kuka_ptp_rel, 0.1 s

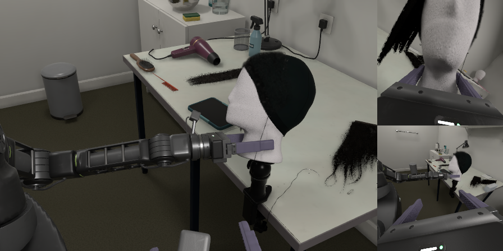R joints 1 -31 -32 143 35 64 48, 330 -187 334, 43 79 -44, 90 -33 29, 110. L joints 77 118 84 107 6 -15 59, 704 161 166, 94 -34 2, -32 -86 40, 92. Torso joints 541. Camera 173 -464 721, 38 75 -54, 89 -45 0

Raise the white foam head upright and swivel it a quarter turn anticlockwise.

R: PTP_REL {A1 0.02, A2 -0.06, A3 0.06, A4 -0.02, A5 -0.01, A6 0.03, A7 0.09}
L: PTP_REL {A1 -0.14, A2 -0.05, A3 -1.42, A4 1.38, A5 -8.82, A6 -3.40, A7 6.42}
L: GRIP(83.6)
